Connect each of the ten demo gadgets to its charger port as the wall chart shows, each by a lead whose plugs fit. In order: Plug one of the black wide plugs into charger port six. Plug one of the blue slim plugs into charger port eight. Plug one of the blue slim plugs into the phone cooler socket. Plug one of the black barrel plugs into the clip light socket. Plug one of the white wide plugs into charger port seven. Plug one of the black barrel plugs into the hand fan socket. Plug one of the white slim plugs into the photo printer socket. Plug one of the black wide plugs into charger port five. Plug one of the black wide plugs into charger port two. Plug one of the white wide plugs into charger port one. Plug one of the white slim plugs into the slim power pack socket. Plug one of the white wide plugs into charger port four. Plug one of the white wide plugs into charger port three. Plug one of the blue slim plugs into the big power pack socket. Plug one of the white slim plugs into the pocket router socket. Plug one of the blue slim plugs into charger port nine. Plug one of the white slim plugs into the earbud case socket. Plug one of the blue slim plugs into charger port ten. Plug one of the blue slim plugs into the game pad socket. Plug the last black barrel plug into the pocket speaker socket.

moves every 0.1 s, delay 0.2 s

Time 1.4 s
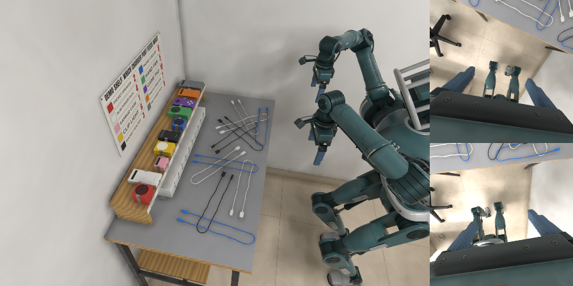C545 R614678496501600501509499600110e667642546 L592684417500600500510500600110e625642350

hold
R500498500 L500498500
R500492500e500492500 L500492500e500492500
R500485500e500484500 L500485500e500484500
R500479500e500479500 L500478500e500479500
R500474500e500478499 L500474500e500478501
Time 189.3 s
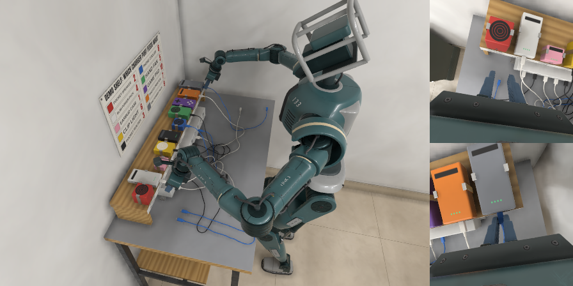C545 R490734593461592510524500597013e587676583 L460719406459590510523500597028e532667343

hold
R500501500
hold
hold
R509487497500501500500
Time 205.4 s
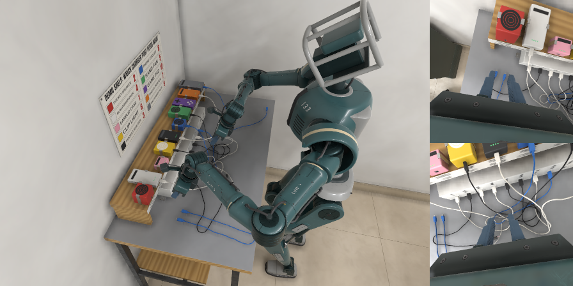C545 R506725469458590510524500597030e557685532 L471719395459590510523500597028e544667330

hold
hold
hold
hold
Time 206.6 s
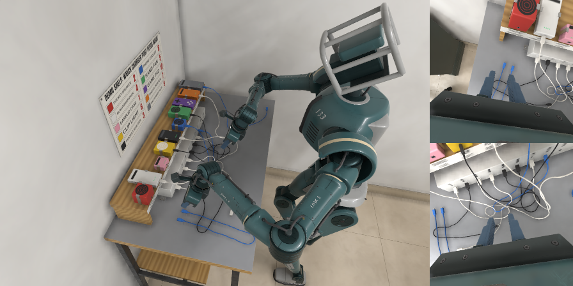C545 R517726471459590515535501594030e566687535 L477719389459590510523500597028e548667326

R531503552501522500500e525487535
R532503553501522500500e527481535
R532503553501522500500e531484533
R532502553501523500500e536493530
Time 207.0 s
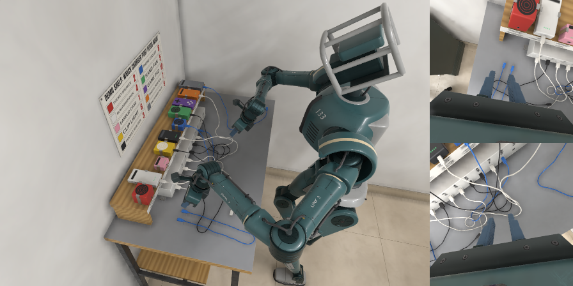C545 R530727493465589528563500578030e577682550 L477719389459590510523500597028e548667326

R532502553501523500500e539495527
R531502553501522500500e543494526
R531503553502522500500e544490524
R532503552502522500500
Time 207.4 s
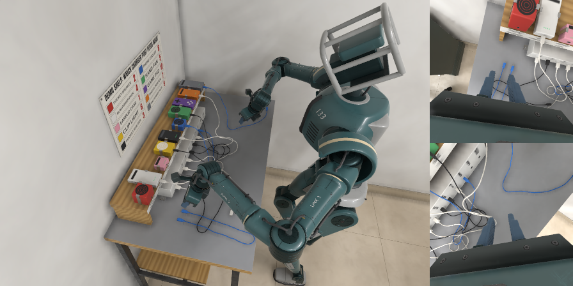C545 R543728515475589539585500553030e594679562 L477719389459590510523500597028e548667326

R532503552502522500500
R531505553501521500500
R531508552501519500500
R531512551502517500500
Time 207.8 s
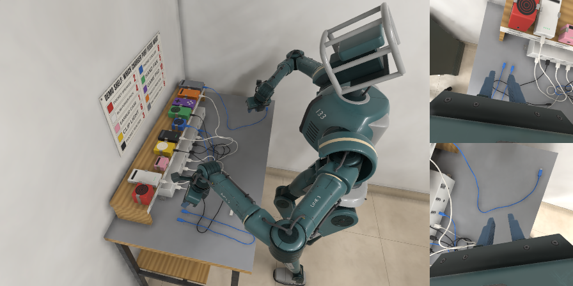C545 R557729537489588547597500524030e614674570 L477719389459590510523500597028e548667326

R530516550502515500500
R529521549501512500500
R528525548501510500500
R528527547501509500500
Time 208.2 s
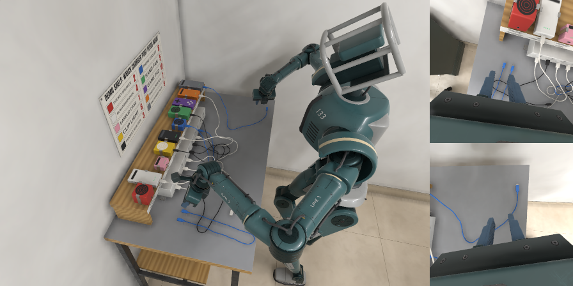C545 R569735559500587549600500500030e633668571 L477719389459590510523500597028e548667326

R526528544501508500500
R520530533500505500500
R513532520500503500500
R506531509
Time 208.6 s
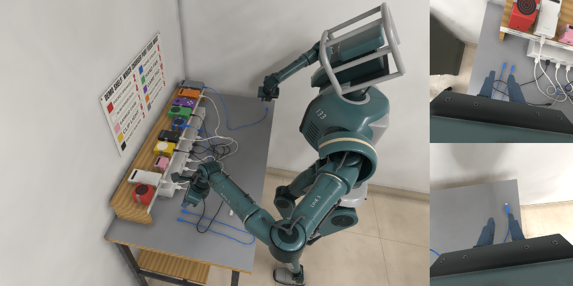C545 R580747578507587550599500487030e641664571 L477719389459590510523500597028e548667326

R501528502
R500517499
R500506499
hold
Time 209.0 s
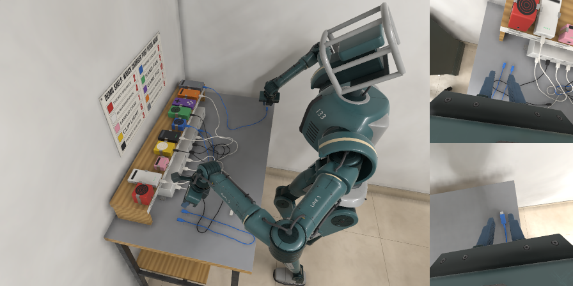C545 R583760581508587549599500485030e637668571 L477719389459590510523500597028e548667326

hold
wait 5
R499500501
hold
hold
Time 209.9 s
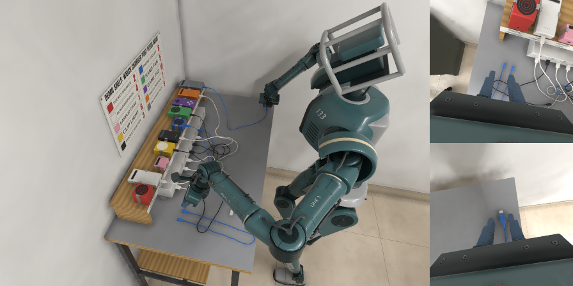C545 R583760581508587549599500485030e637668571 L477719389459590510523500597028e548667326

hold
R500504499
R501509499500499500500
R501511500
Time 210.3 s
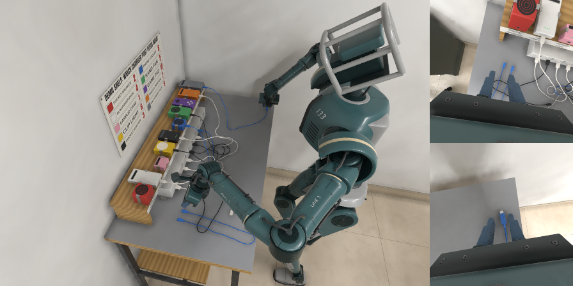C545 R582761581508587549599500485030e637668571 L477719389459590510523500597028e548667326

R500510500
R500508500
R500506500
R500504500
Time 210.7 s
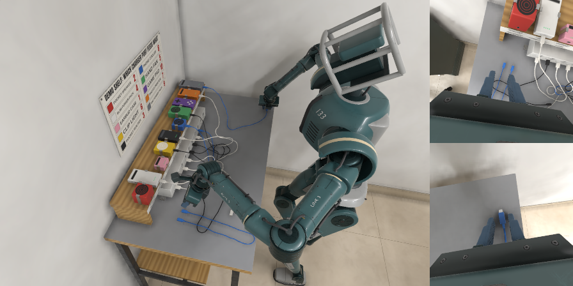C545 R583765581507587549599500486030e636670571 L477719389459590510523500597028e548667326

R500503500
hold
hold
R500502500500500500471
hold
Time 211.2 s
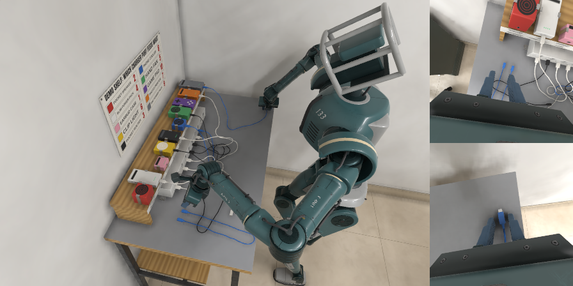C545 R583766581507587550599500486030e635671571 L477719389459590510523500597028e548667326

hold
hold
hold
hold
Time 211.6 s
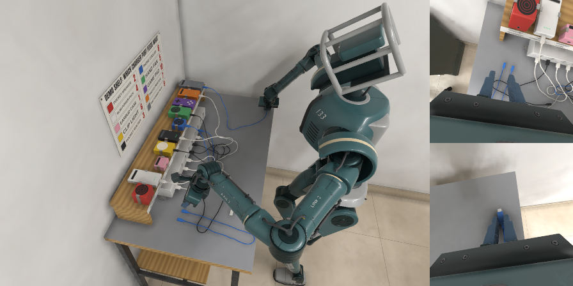C545 R583766581507586550599500486012e635671571 L477719389459590510523500597028e548667326

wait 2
R498485500
R494468499
R482457495
R468457490
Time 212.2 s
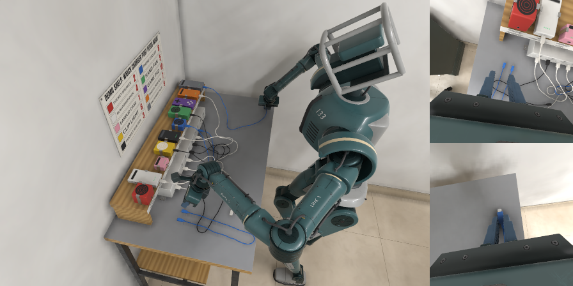C545 R581759581507587550599500486012e637668571 L477719389459590510523500597028e548667326

R456458487
R452459486
R451459485500500500500e464508500
R450461484500497500500e460505498
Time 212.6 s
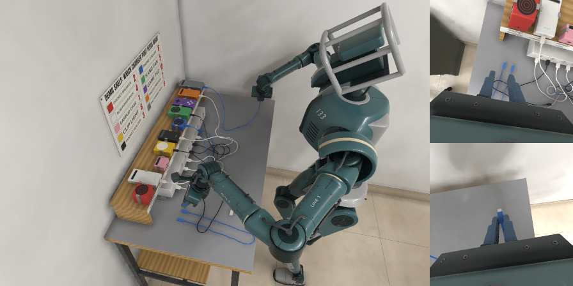C545 R565741576507587550599500486012e630670571 L477719389459590510523500597028e548667326

R448466481500489500500e460504496
R447473477500481500500e462503494
R451482475501473501500
R456491475501468501500
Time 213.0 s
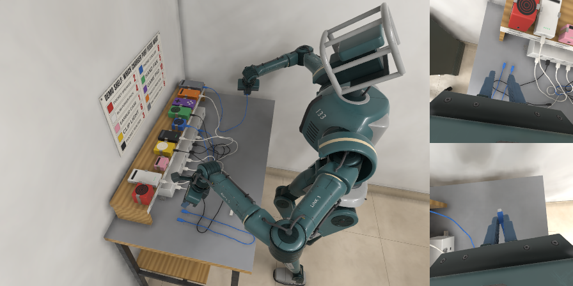C545 R543727568500587550600499501012e613672570 L477719389459590510523500597028e548667326

R463500476501466500500
R468505477501465500500
R472508477501465501500
R473510478500465501500
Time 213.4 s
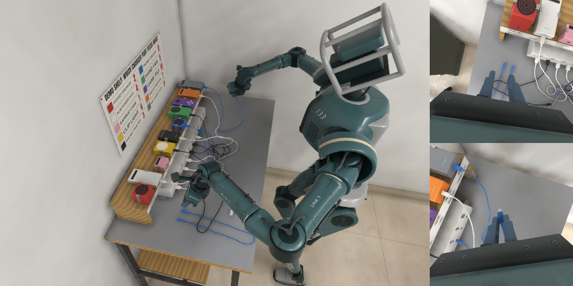C545 R527725557476586545588499548012e607673568 L477719389459590510523500597028e548667326

R472514477500465501500
R471521476500466501500e495504498
R471534476501469501500e489509495
R472546477500474501500e483516491
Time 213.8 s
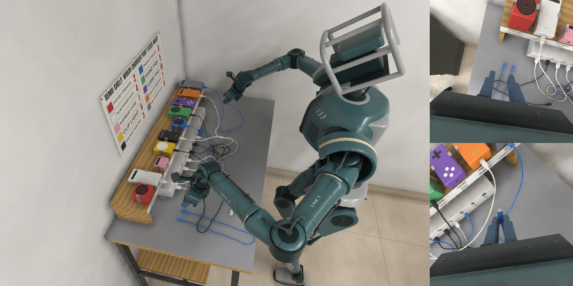C545 R515731547456585528554500584012e606675568 L477719389459590510523500597028e548667326

R475552481500481500500
R478550486500488500500
R478542493500493500500
R477531500
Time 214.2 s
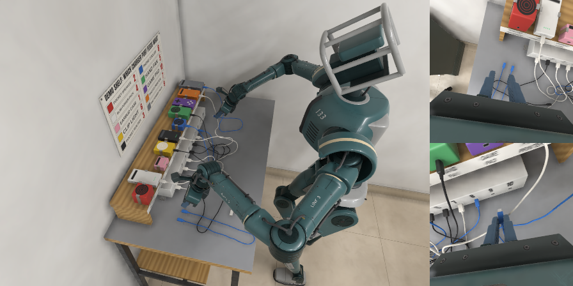C545 R504751539449585514526500596012e598683563 L477719389459590510523500597028e548667326

R476521504
R478513505500500500500
R486506504
hold
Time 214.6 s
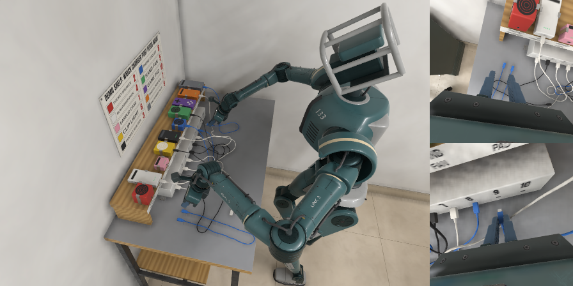C545 R494761540449585512524500597012e590688557 L477719389459590510523500597028e548667326

hold
hold
R500500500
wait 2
R497499502500498501500
R494498504500497501500
R493499504500498501500
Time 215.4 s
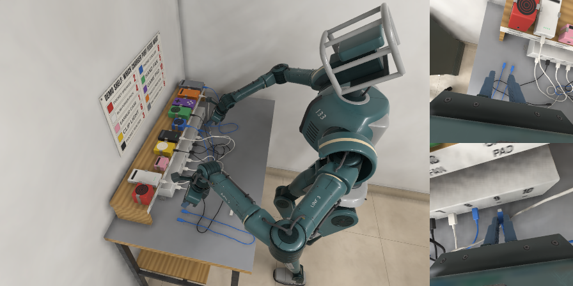C545 R493761540448585512523500597012e589689556 L477719389459590510523500597028e548667326

R494500501
R495500501
R496500502
R496500501
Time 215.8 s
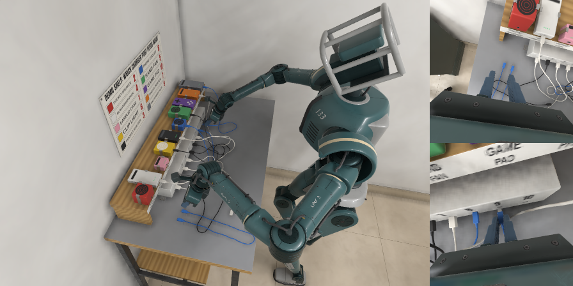C545 R490761541447584511521501598012e587689555 L477719389459590510523500597028e548667326

R495500501
R493500502
R491500502
R490500502
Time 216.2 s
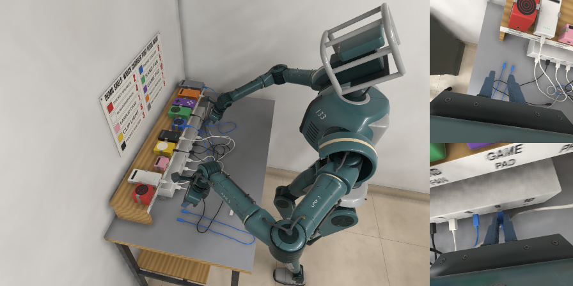C545 R489761542448584511521500598012e586689554 L477718389458590510523500597028e548667326

R489500502
R491500502e494497497
R492500502501499502500
hold
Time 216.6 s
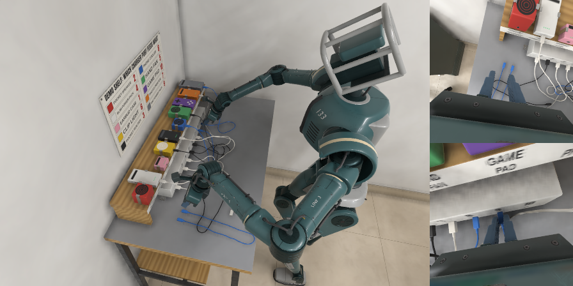C545 R488761542449585511521500598012e585688553 L477718389458590510523500597028e548667326

hold
R497499500
R501499499
R502499499
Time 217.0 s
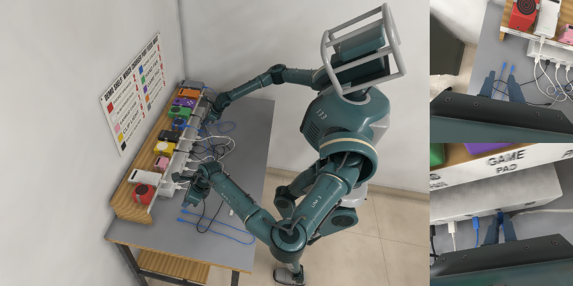C545 R488761542449585511520500598012e585688554 L477718389458590510523500597028e548667326

hold
hold
R500499500
hold
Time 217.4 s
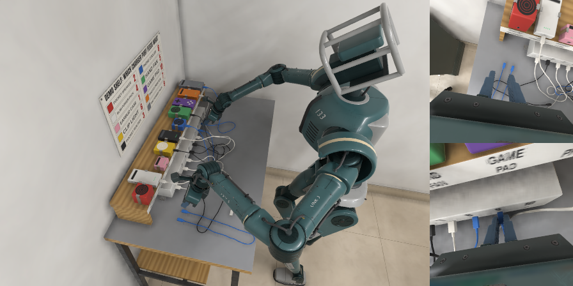C545 R488761542447584511520500598012e585688554 L477719389459590510523500597028e548667326

hold
hold
R500500500
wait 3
R500500500500500500513
hold
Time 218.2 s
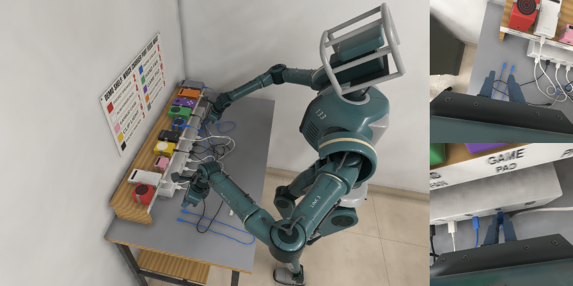C545 R488761542447584511520500598012e585688554 L477719389459590510523500597028e548667326

hold
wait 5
R501500500
hold
hold
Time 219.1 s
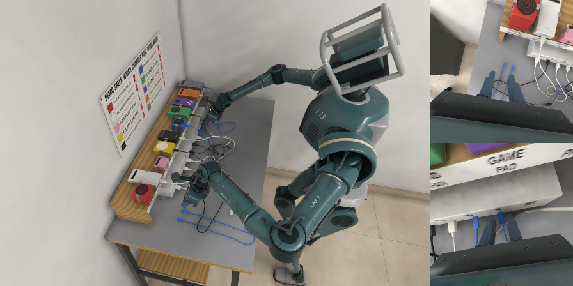C545 R488761542447584511520500598025e585688554 L477719389459590510523500597028e548667326

hold
R508486497
R517472495
R525461494500501500500
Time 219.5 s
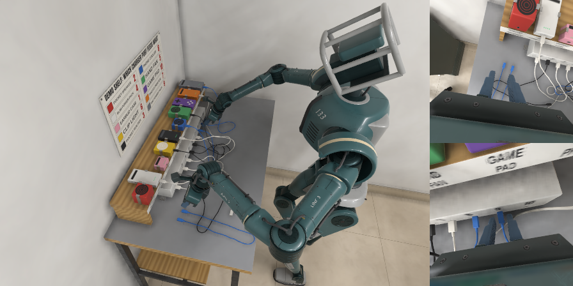C545 R489759542447584511520500598025e587687555 L477719389459590510523500597028e548667326

R531459493
R535457491499501499500
R538457488499500499505
R540460482499498499500e528478515
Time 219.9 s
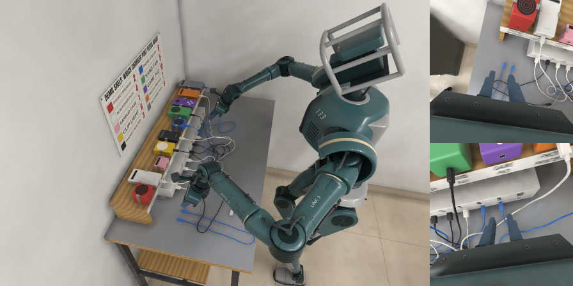C545 R502742539447584511521500598025e598680564 L477719389459590510523500597028e548667326

R541464475500495498500
R542470469500493498500
R541475466499492498500
R535480470499492498500
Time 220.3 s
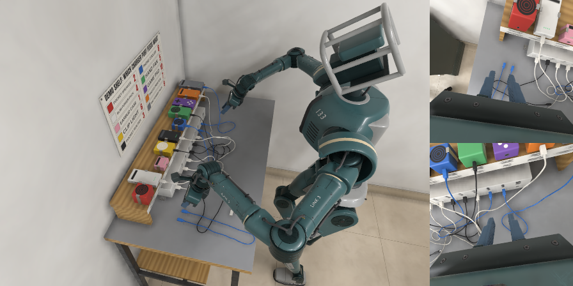C545 R519727529448585508515500599030e609672569 L477719389459590510523500597028e548667326

R527485477500493498500
R515491487500496498500
hold
R501500499
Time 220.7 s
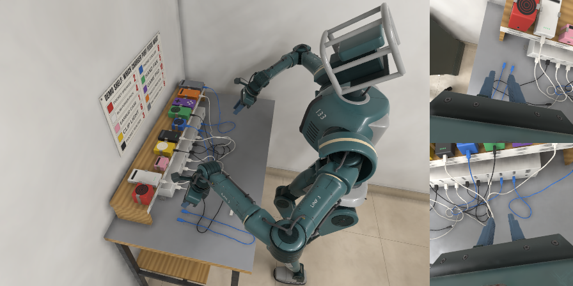C545 R531720520450586503506500600030e613670570 L477719389459590510523500597028e548667326

hold
B500501501
B504504509
B511512523
B519521540
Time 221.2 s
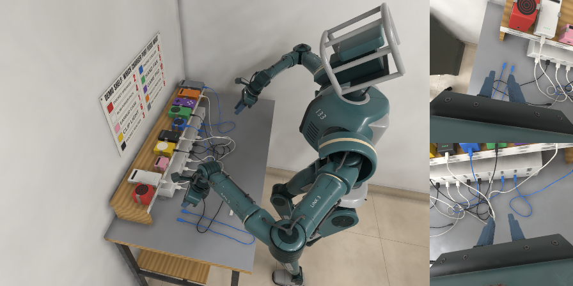C545 R531720519450587503506500600030e612670570 L477719388458590510523500597028e549667325

B524528553
B527532561
B528533562
B526531559
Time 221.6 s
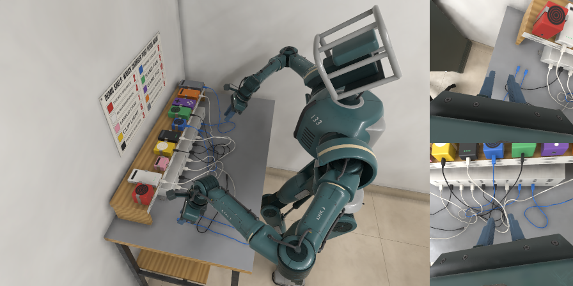C545 R511720499450587496493500600030e581670558 L474719363458590505511500599028e554667306

B522526550
B516519537
B509510521
hold
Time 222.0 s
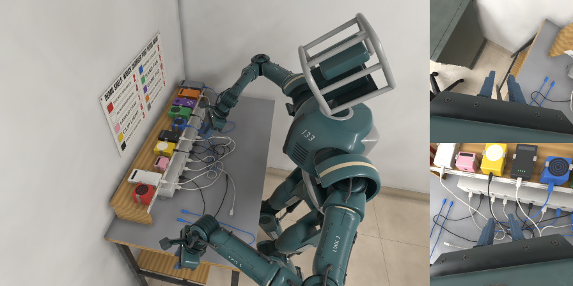C545 R489720469452587489477500597030e552670540 L475719329457590498494500600028e562667288

hold
hold
hold
hold
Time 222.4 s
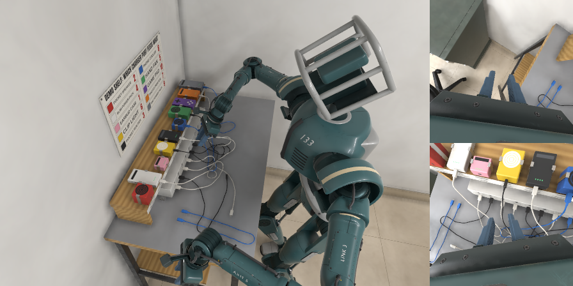C545 R487720466452587487475500597030e550670539 L476718325457590497492500600028e563667287

hold
hold
R509503484500491500500
R518506468500482500500
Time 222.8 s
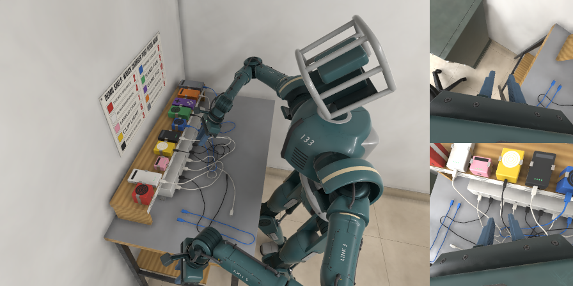C545 R487720466452587487475500597030e550670539 L476719325457590497492500600028e563667287

R525508455500474500500
R528509449500470500500
R530511446500469500500
R530511445500469500500e473509478
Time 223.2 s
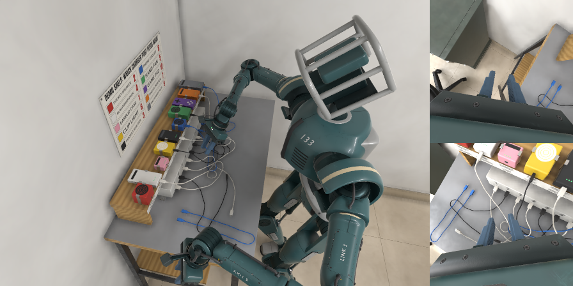C545 R497723449459587472444500583030e545673535 L476719325457590497492500600028e563667287

R530512446500470500500
R529514447500471500500
R529522450500475499500
R527529453500480500500
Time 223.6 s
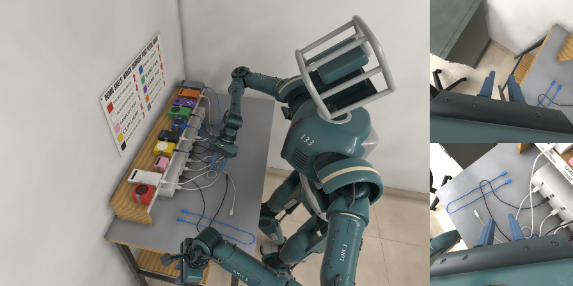C545 R510729426474587457414500551030e533678525 L476719325457590497492500600028e563667287

R524538458500485500500
R521542464500489500500
R515541475500493500500e496525476
R509538486499496500500e501519485
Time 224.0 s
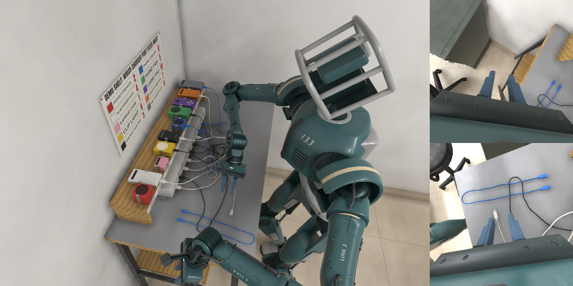C545 R520743408486587453404500528030e525690510 L476719325458590497492500600028e563667287

R503534495
R501529499500500500500
R500517500
R500506500
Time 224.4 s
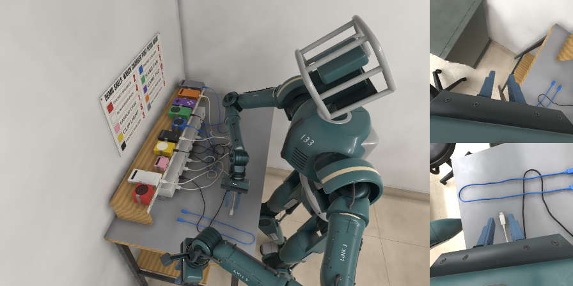C545 R522758404488587452403500525030e526697505 L476719325457590497492500600028e563667287

hold
R500500501
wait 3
R501505502500499500500
R501509503
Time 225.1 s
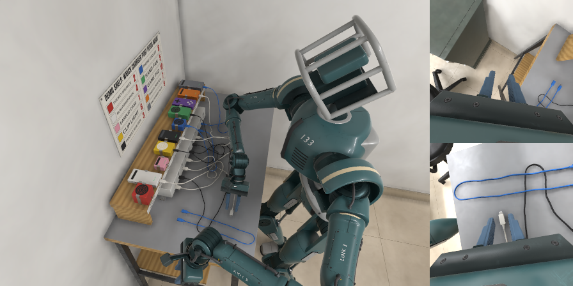C545 R522759404487587452403500525030e527698505 L476719325457590497492500600028e563667287

R501511502
R501509500
R501507500
R500505500
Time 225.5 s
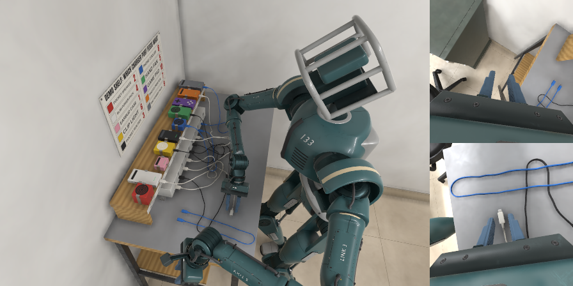C545 R523763405488587451403500524030e528699505 L476719325457590497492500600028e563667287

R500505500
R500504500
hold
hold
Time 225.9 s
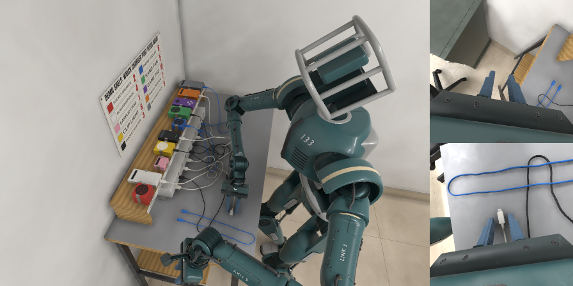C545 R523765405488586451403500524029e528700505 L476719325457590497492500600028e563667287

R500503500500500500471
hold
hold
hold
hold
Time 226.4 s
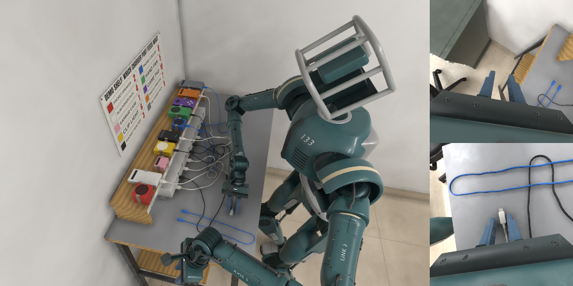C545 R524765405489586451403501524015e528700505 L476719325457590497492500600028e563667287

hold
hold
hold
R497486501
R495469503
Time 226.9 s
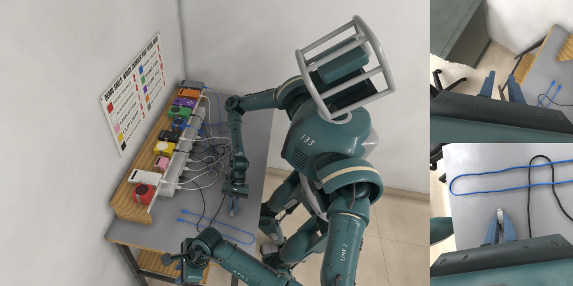C545 R523765405488586451403501524012e528700505 L476719325457590497492500600028e563667287

R491456508
R485452516
R479451523e498461524
R476451527500501500500e502459526
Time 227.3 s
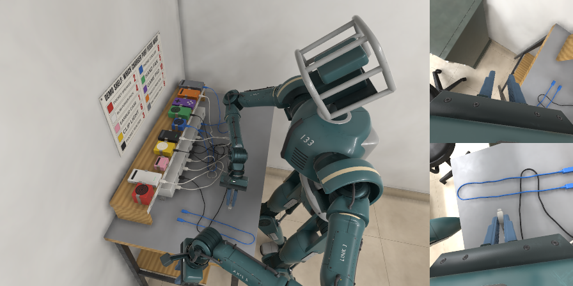C545 R519749408488586451403500524012e526691510 L476719325457590497492500600028e563667287

R473452529500505500500
R470456530500511500500
R466466528500520500500
R464477526500528500500
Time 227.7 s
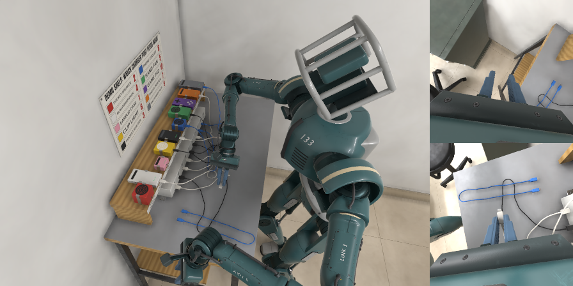C545 R508729421484586452405500532012e529676521 L476719325457590497492500600028e563667287

R466488521500533500500
R470496516500534500500
R473502513500533500500
R474505511500533501500e490505488
